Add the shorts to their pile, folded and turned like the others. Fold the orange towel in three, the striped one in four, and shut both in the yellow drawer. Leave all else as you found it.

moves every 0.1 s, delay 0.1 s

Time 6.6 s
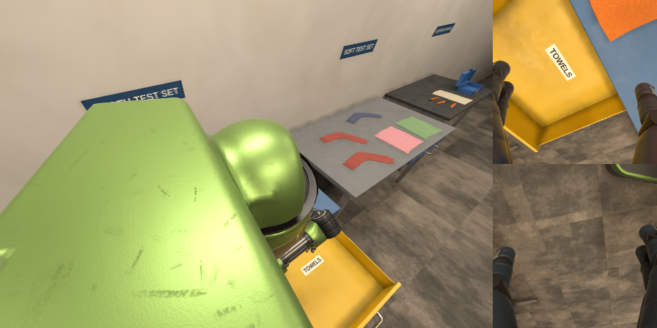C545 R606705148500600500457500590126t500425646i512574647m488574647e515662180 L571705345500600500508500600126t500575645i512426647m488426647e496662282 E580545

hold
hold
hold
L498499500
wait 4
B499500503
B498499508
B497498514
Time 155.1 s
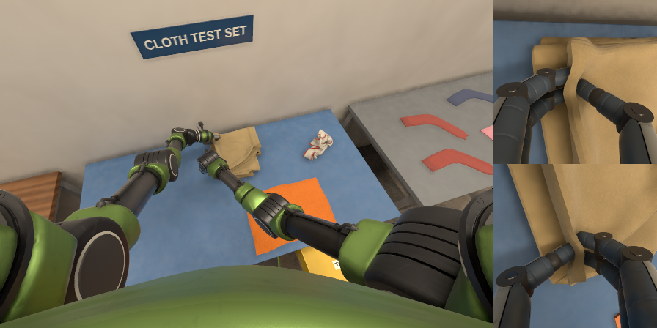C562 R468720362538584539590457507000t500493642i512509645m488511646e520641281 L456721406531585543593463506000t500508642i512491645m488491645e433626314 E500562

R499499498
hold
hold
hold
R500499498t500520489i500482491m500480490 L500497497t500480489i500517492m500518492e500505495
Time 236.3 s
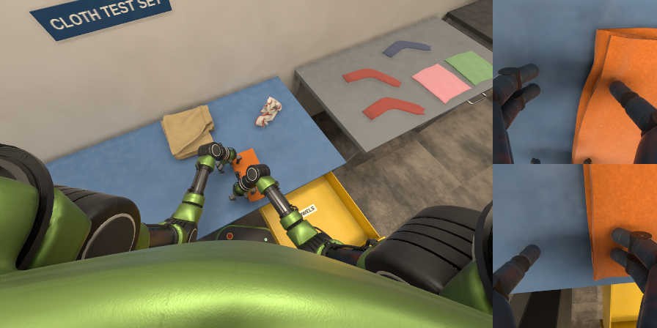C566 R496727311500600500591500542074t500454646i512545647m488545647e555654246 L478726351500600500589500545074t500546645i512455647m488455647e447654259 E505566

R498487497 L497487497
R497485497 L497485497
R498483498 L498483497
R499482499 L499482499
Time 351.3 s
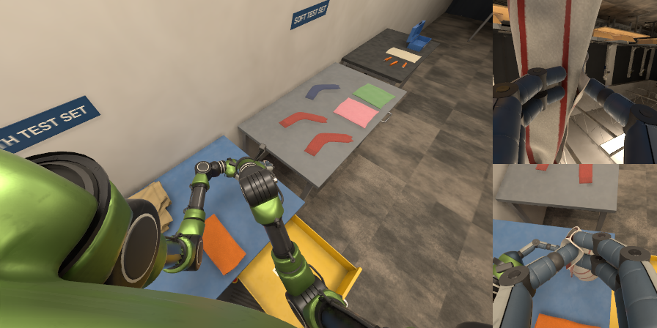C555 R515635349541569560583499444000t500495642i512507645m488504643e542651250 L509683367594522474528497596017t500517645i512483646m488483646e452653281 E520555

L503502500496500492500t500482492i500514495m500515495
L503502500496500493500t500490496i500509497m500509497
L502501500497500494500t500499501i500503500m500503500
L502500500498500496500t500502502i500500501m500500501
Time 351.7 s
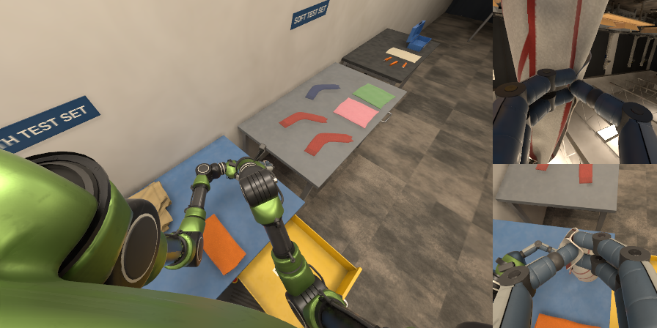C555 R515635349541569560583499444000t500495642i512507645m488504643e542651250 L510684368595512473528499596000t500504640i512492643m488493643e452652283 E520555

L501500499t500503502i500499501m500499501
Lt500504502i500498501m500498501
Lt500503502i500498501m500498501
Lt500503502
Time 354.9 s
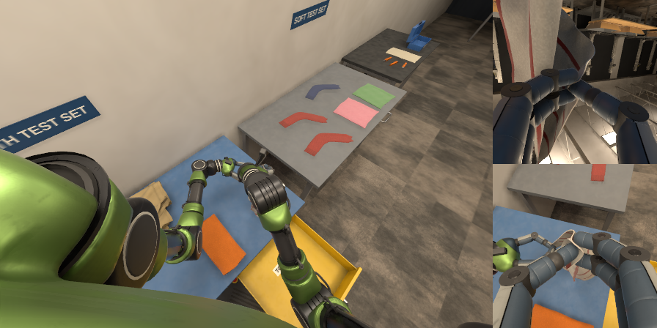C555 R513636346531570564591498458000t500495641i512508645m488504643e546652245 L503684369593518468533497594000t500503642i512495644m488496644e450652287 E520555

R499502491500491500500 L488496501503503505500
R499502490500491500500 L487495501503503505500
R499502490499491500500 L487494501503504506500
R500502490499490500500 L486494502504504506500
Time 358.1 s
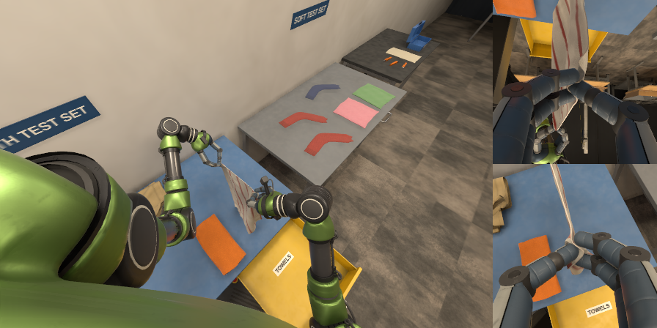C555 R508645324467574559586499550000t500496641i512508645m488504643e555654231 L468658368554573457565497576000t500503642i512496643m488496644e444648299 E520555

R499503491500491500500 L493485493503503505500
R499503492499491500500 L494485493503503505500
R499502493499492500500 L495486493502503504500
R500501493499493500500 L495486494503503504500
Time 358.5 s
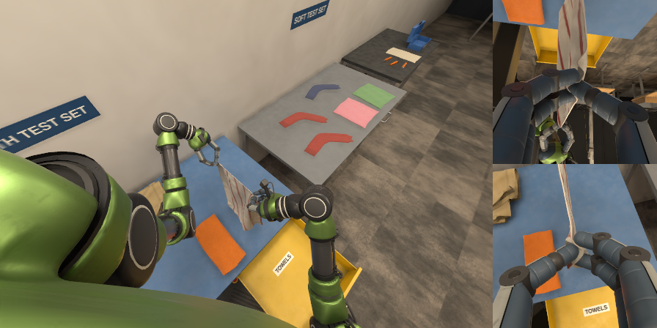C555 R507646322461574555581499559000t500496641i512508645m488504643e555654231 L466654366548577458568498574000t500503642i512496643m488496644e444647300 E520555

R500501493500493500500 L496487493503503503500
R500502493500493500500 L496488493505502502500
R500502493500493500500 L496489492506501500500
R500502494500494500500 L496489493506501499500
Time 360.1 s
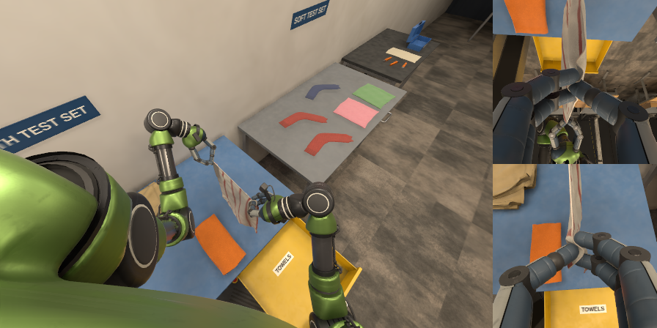C555 R506647319454574549572500569000t500496641i512508646m488504643e555654233 L463647363545582465570492571000t500503642i512496644m488496644e443648299 E520555

hold
hold
hold
hold
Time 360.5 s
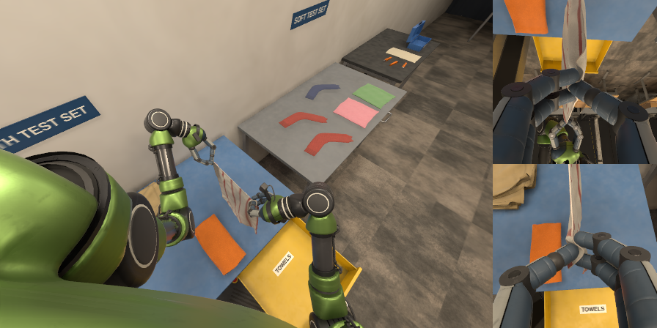C555 R506647319454574549572500569000t500496641i512508646m488504643e555654233 L463647363545582465570492571000t500503642i512496644m488496644e443648299 E520555

hold
hold
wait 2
R501503498 L500502499
R501506498499500500500 L501506499500500501500
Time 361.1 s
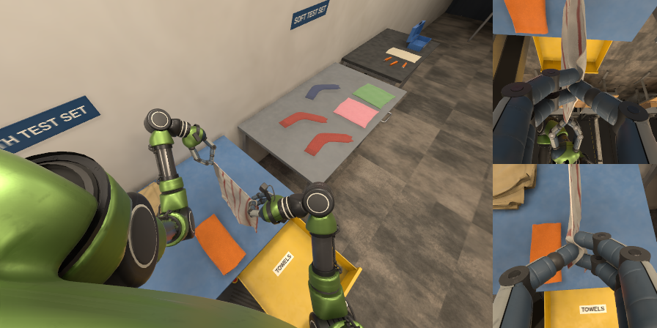C555 R506647319454574549572500569000t500496641i512508646m488504643e555654233 L463647363545582465570492571000t500503642i512496644m488496644e443648299 E520555

R501510499 L501510499
R502511499499500499500 L502511499500500502500
R502513499 L502512499
R502513499499500499500 L502512499500501502500
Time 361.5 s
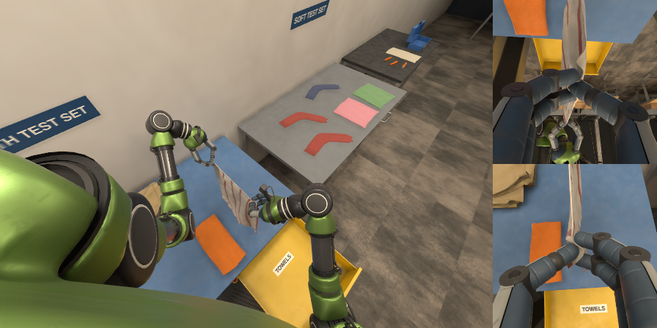C555 R506650319454575548572500569000t500496641i512508645m488504643e555654231 L463650363544582464570493571000t500503642i512496644m488496644e444648297 E520555

R502514500499500499500 L502513500500501502500
R503513501499500499500 L503513501499501502500
R504514502499500499500 L504514502499500503500
R504514502499500499500 L504514502
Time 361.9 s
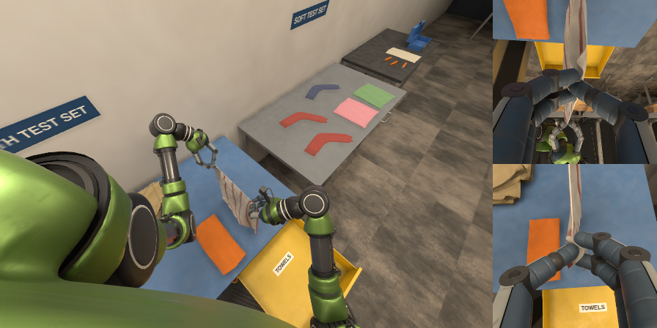C555 R507655319455576547572500569000t500496641i512508645m488504643e555654230 L464655364542583463571495570000t500503642i512496644m488496644e445649297 E520555

R504514502499500498500 L505514502500500503500
R505514502499500498500 L504514502
R505514502498500498500 L505514502500501503500
R506514503 L506513503
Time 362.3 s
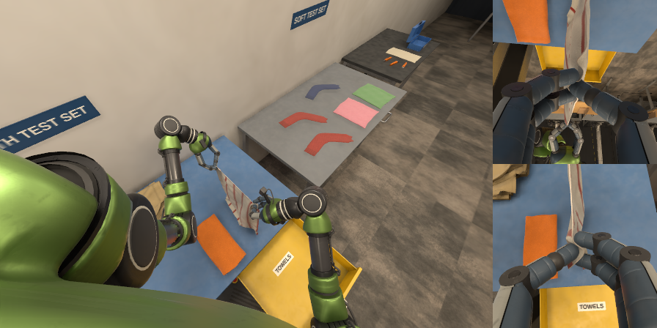C555 R508660320456577546572500569000t500496641i512508645m488504643e555654230 L465660365540584463571497570000t500503642i512496644m488496644e446649296 E520555

R506513504498499499500 L506513504500500503500
R507512505 L507512505
R508512506499500498500 L508512506501500503500
R510511507499500498500 L510511507502500502500
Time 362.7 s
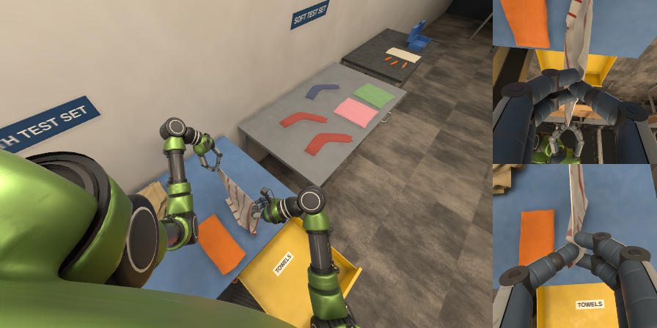C555 R510664322457579544572501570000t500496641i512508645m488504643e555654231 L467664367537585463572500570000t500503642i512496644m488496644e447649296 E520555

R511511509 L512510509502500502500
R513510511498500498500 L513510511503500502500
R514511512 L514510512502500502500
R514510512 L514510512503500502500
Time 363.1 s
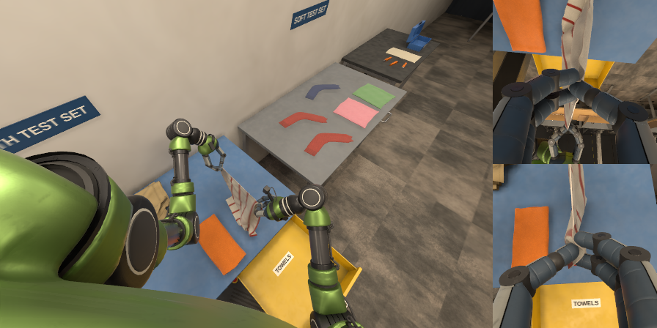C555 R514668326458580542572500570000t500496641i512508645m488504643e555654234 L471668370535587464572500569000t500503642i512496644m488496644e448649297 E520555

R514511512499500498500 L514510512502500502500
R513512511499500498500 L514511511503500502500
R513512510 L513512510502500502500
R513512510499500499500 L513513510
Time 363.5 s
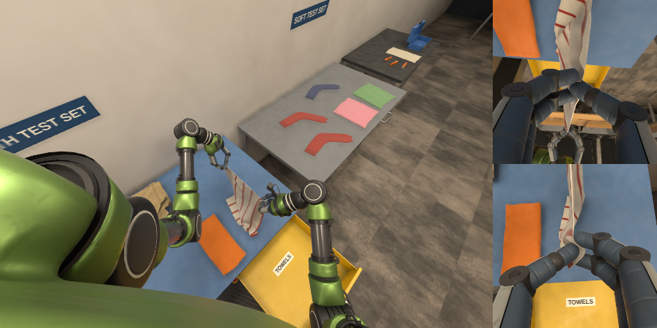C555 R519674328460582541572500570000t500496641i512508645m488504643e556655235 L476674372533588466572500569000t500503642i512496644m488496644e451650296 E520555

R512513509 L512512510502500501500
R512513510499501499500 L512513510502500501500
R512513510 L512513510502500502500
R512513510 L512513510
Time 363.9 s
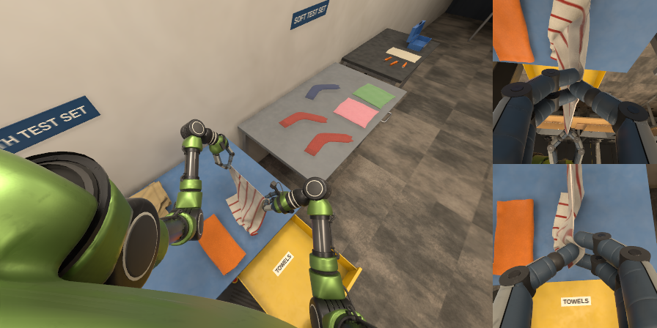C555 R523678331461583540572500569000t500496641i512508645m488504643e556655238 L480678376531589467572500569000t500503642i512496644m488496644e452649298 E520555

R512513510500500499500 L512513510502499501500
R512514510499500499500 L512513510502499501500
R512514510 L512513509502500501500
R512514510499500499500 L511513509502500502500
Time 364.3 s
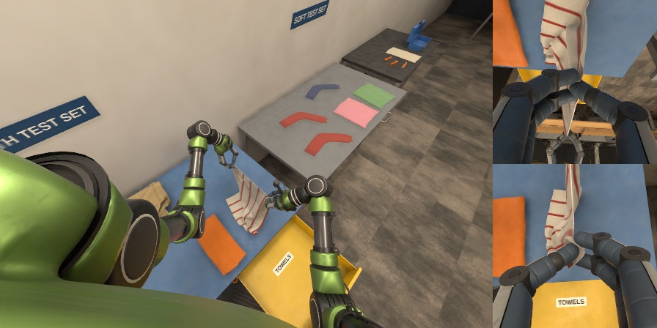C555 R527683335461583540572500569000t500496641i512508645m488504643e557655241 L484683380530590469572500569000t500503642i512496644m488496644e453649300 E520555

R512514509 L511513509
R511513509499500498500 L512513509m500517491
R511513509 L511513509502500501500
R510513509 L511514509
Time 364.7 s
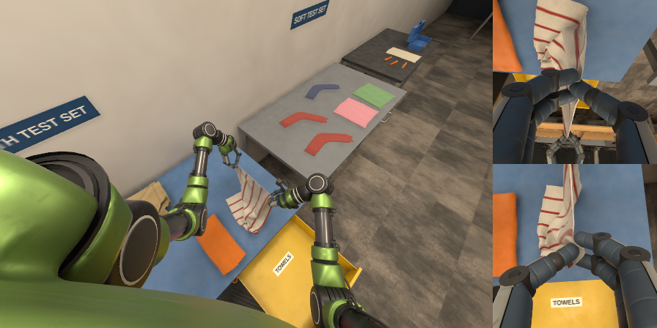C555 R530688338462584539572500569000t500496641i512508645m488504643e558654244 L488687383529591470572500569000t500503642i512495644m488496644e455648302 E520555

R510514508 L510514508502500501500
R510514508 L510513508502500501500
R510513508500500499500 L510513508
R510513508499500499500 L510513508502500502500
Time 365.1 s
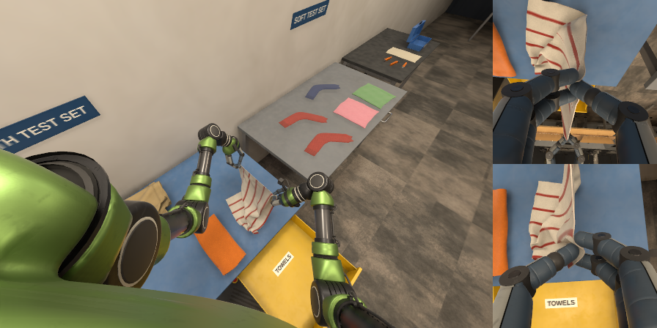C555 R534692342463584538572500569000t500496641i512508645m488504643e558653247 L491692386528592471572500569000t500503642i512496644m488496644e456647304 E520555

R510513507 L510513508
R510513507499500499500 L509512507
R509512507 L509512507501500501500
R508512507 L508512507
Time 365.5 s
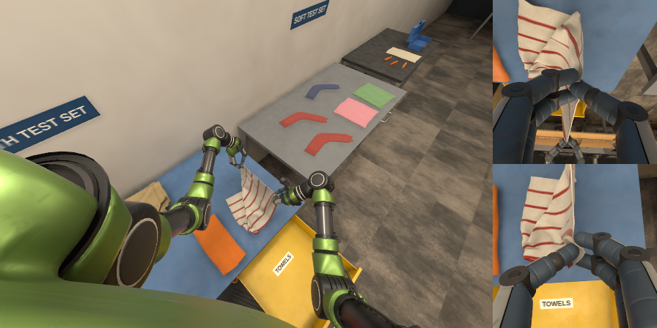C555 R537697344463585537572500570000t500496641i512508645m488504643e559652250 L494697389526592472572500569000t500503642i512496644m488497644e457645306 E520555

R508512507500500499500 L508511507502500501500t500479486
R508512506 L508511506
R508511505499500499500 L508511505502500501500
R507511505 L507510505
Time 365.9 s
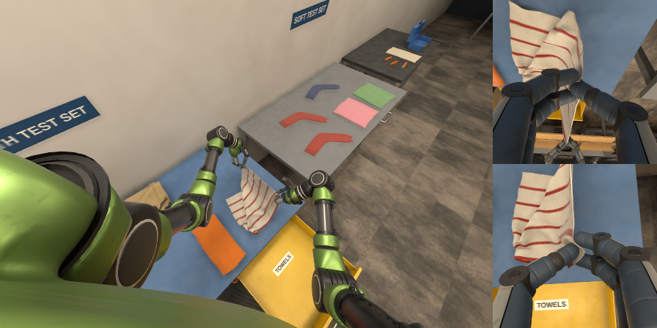C555 R539701347464586537572500570000t500496641i512508645m488504643e560652253 L497701392526593473572500569000t500503642i512496644m488497644e458644308 E520555

R507510505 L506510505501499501500
R506509505 L506510505501499501500
R506509504 L506509504
R505509504500500499500 L506508504501500501500
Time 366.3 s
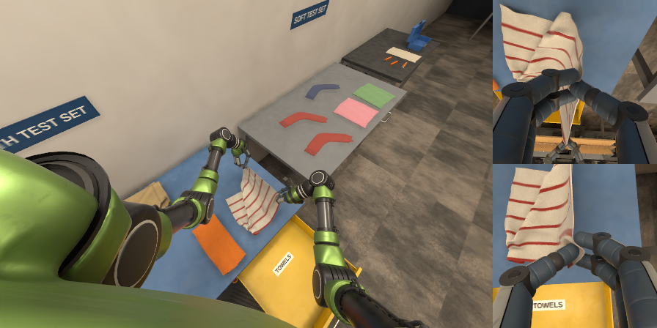C555 R541705349464586536572500570000t500496641i512508645m488504643e561651256 L499705394525593474572500570000t500503642i512496644m488497644e459643310 E520555

R505508504 L505507504
R505507503 L505507503
L503505502501500500500
R502502500
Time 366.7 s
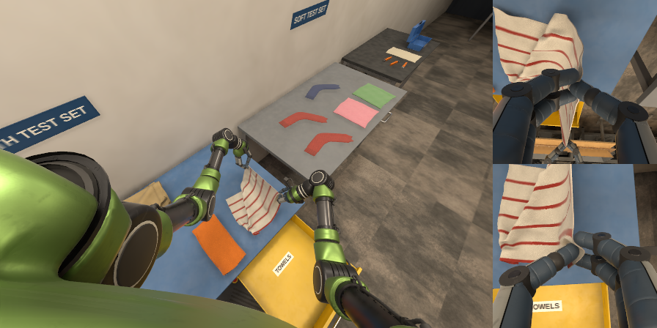C555 R543707351465586536572500570000t500496641i512508645m488504643e561650257 L500707395524594475572500569000t500503642i512496644m488497644e460642312 E520555

hold
hold
hold
hold
hold
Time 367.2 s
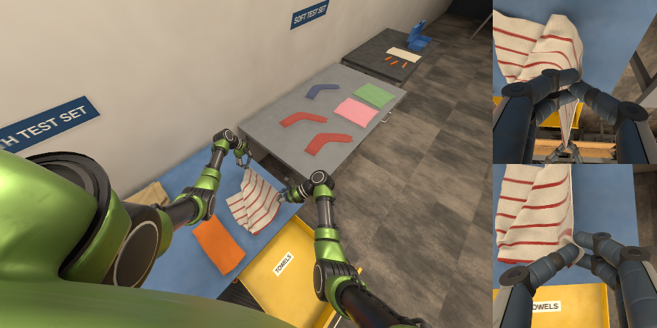C555 R543708351465586536572500570000t500496641i512508645m488504643e561650258 L501708395524594475572500569000t500503642i512496644m488497644e460642312 E520555

R499500499
L499499499
hold
R500499499
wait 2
R501496500 L501496499
R502494500 L502493500
R503491501501500501500 L503490500
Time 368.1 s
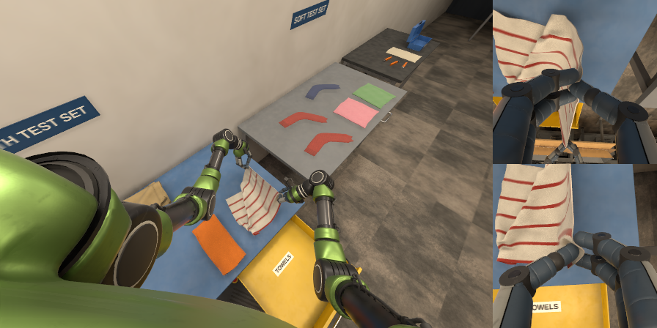C555 R543708351465586536572500570000t500496641i512508645m488504643e561650258 L500707396524594476572500569000t500503642i512496644m488497644e460642312 E520555

R503489501 L504489500499500500500
R503487502501500502500 L504487500
R503486502501500502500 L504486501
R503485502502501502500 L503485501499500499500
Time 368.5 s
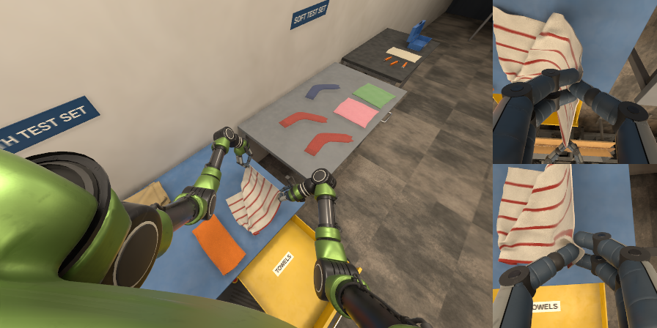C555 R544704352464586537572500570000t500496641i512508645m488504643e562650258 L502704396524594475572500569000t500503642i512496644m488497644e461641313 E520555

R503485501502501502500 L503484500
R502484500502500502500 L502483499
R502484500502500502500 L502483499499500499500
R501483500502500502500 L501483499
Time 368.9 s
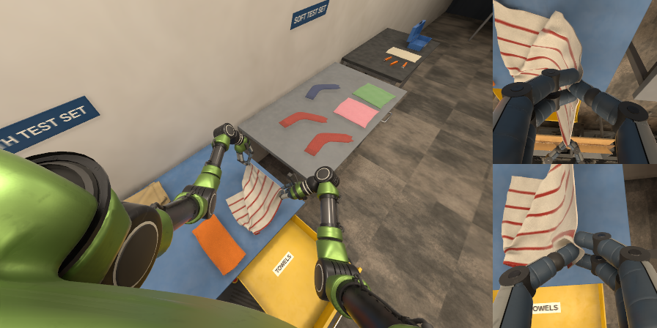C555 R545699352462584539572501569000t500496641i512508645m488504643e562650258 L502699396525593474572500569000t500503642i512496644m488497644e461641313 E520555

R501483499502500502500m500483492 L501483499499500499500
R500482498 L500482499499500499500
R499482498502500501500 L499482498
R498483497503500501500 L498482497499500499500
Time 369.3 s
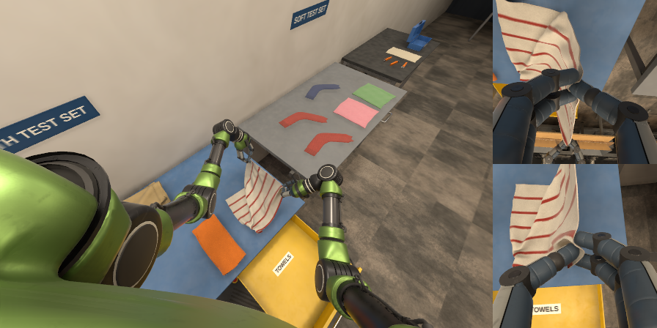C555 R545694353461583540572501569000t500496641i512508645m488504644e562650257 L503694396526593473572500570000t500503642i512496644m488497644e461641314 E520555

R498483497505501502500i500480489m500484491 L498483497499500499500
R497483496505501502500 L498483496498500498500
R497484496505501502500 L497484496
R497485495505500502500 L497484496
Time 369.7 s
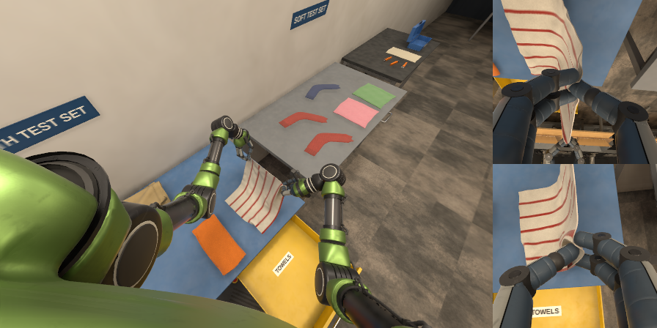C555 R544688352460580545573499569000t500496641i512508645m488504644e562651254 L502689396527592472572500570000t500503642i512496644m488497644e460641313 E520555

R497486495504500502500 L497485496499500499500
R497486495504500502500 L497486495
R497487496 L497487495499500499500
R497489496503501501500 L497489495
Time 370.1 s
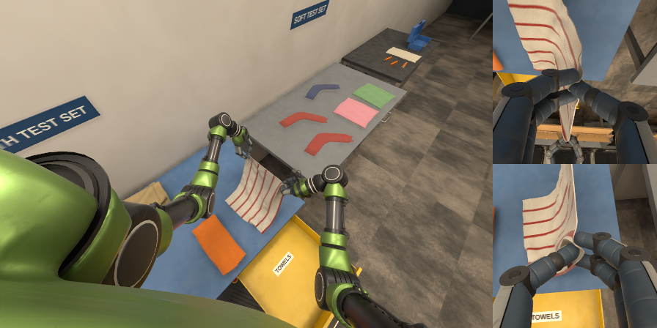C555 R543684351458577548573497568000t500496641i512508645m488504644e561652252 L501684395528591471572500570000t500503642i512496644m488497644e460641313 E520555

R497491496 L497490496
R498494496 L498493497
hold
hold
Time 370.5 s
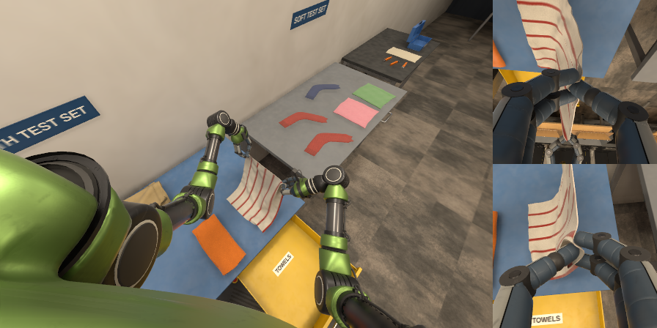C555 R542681350458576550574496568000t500496641i512508645m488504644e561652250 L500681394529591470572500570000t500503642i512496644m488497644e459642313 E520555

hold
R500499499
hold
hold
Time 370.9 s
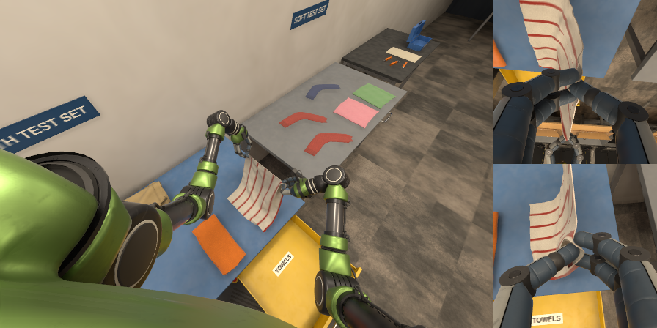C555 R542681350458576550574496568000t500496641i512508645m488504644e561652250 L500681394529591470572500570000t500503642i512496644m488497644e459642313 E520555

hold
hold
R498497497501500500500 L498497497499501499500
R496495495 L496495495
R494494492 L493493493
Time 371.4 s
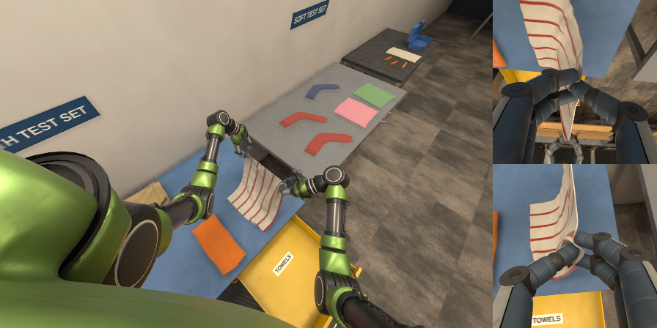C555 R542681350458576550574496568000t500496641i512508645m488504644e561652250 L500681394529591470572500569000t500503642i512496644m488497644e459641313 E520555

R493493490501500501500 L492492491499500499500
R491492489 L491491490
R490491489 L491491489498500499500
R490490488 L490491488498500499500
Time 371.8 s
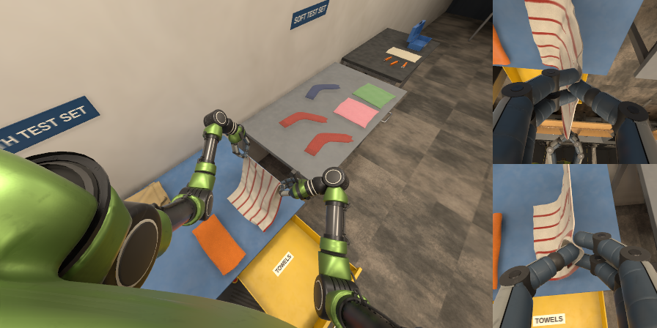C555 R539679347458575551574496568000t500496641i512508645m488504644e560653247 L497678391530590469572500569000t500503642i512496644m488497644e458643311 E520555

R490490487501500501500 L489490488498500498500
R489490487 L488490487
R488489486501499501500 L487489487498500498500
R488489486 L487489486
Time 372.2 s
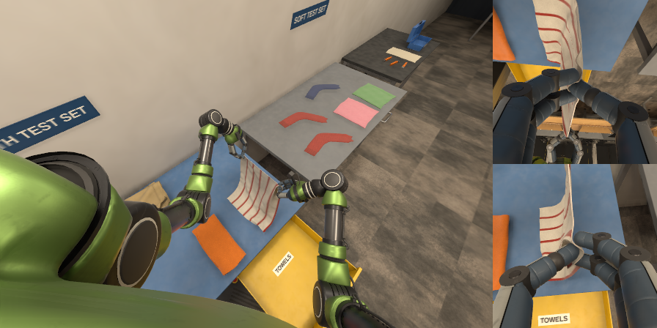C555 R536676344457574552574496567000t500496641i512508645m488504644e559654243 L494676388531589467572500569000t500503642i512496644m488497644e456644309 E520555

R488489485500499501500 L487489486498500498500
R488490486 L487490486
R488490486 L488490486
R488491486 L488491486499501499500
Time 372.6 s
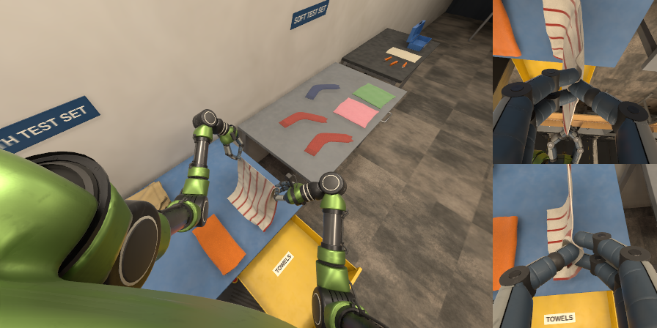C555 R532672340456574551573496568000t500496641i512508645m488504644e558655240 L490672384533588466572500569000t500503642i512496644m488497644e454646306 E520555

R488491486499500501500 L488491486498501499500
R489491486 L488491487
R489492487 L489492487m500517491
R490493487499499500500 L490492488499500499500
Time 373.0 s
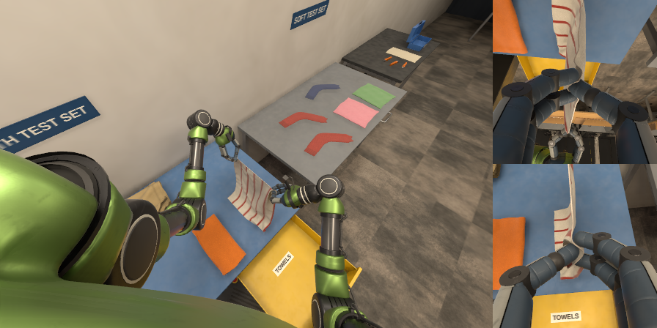C555 R528670336456574551573497568000t500496641i512508645m488504644e557655237 L486670380534587464573500569000t500503642i512495644m488497644e453647304 E520555

R490493488 L490493489
R492494490499499500500 L491494490499500499500
R493495491 L493495492
R495497494499500500500 L495496494
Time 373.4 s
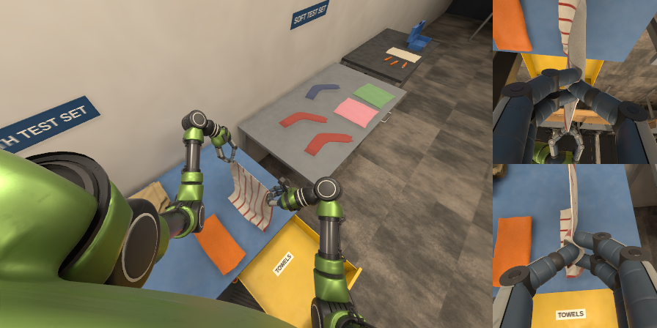C555 R525668332456575550573498568000t500496641i512508645m488504644e557655235 L483668376535587464572500569000t500503642i512495644m488497644e452648302 E520555

R498498496
hold
hold
hold
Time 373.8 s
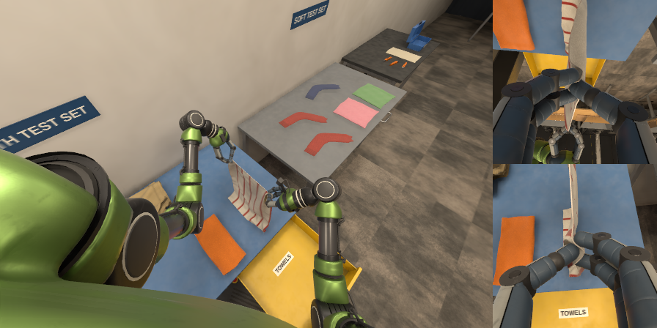C555 R524667332456575549573498568000t500496641i512508645m488504644e557655235 L482667376535586463573500569000t500503642i512495644m488497644e452648302 E520555

hold
hold
hold
hold
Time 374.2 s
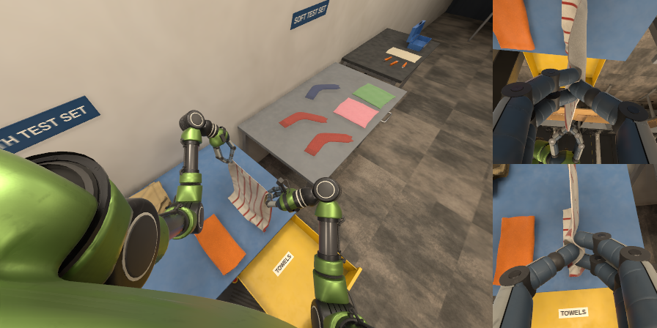C555 R524667331456575549573498568000t500496641i512508645m488504644e557655235 L482667376535586463573500569000t500503642i512495644m488497644e451648302 E520555

hold
hold
R500497498 L500497498
R499495497501500500500 L500495497
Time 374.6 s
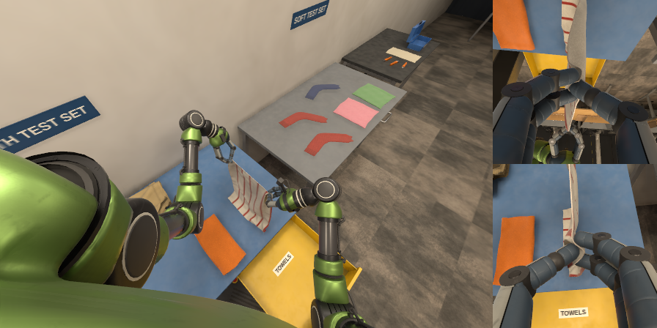C555 R524667331456575549573498568000t500496641i512508645m488504644e557655235 L482667376535586463573500569000t500503642i512495644m488497644e451648302 E520555

R499492497502500501500 L499492497499500499500
R499490496 L499490496
R499489496502500501500 L498488496
R498488496502500501500 L499487496499499499500
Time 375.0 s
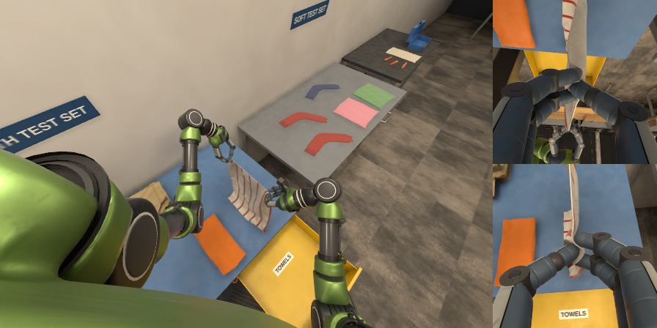C555 R524664331455574550573498568000t500496641i512508645m488504644e557655235 L481664375535586463573500569000t500503642i512495644m488497644e451647303 E520555

R498487496502500502500 L499487497
R498487496 L499487497
R499488496501501502500 L498487496
R499488497502500502500 L498488496499500499500
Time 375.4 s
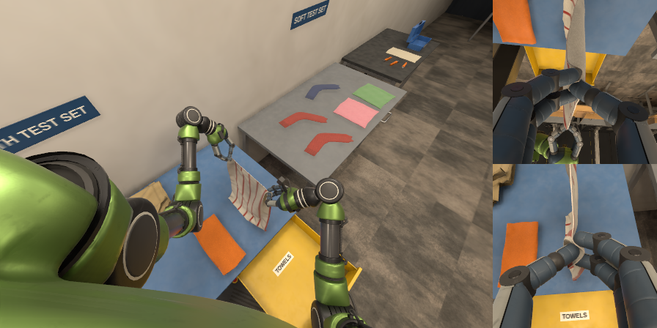C555 R523660330454572552573498568000t500496641i512508645m488504644e557655235 L481660374536585462572500570000t500503642i512495644m488497644e451647303 E520555

R499490497 L498489497
R499491497501500501500 L499491497
hold
hold
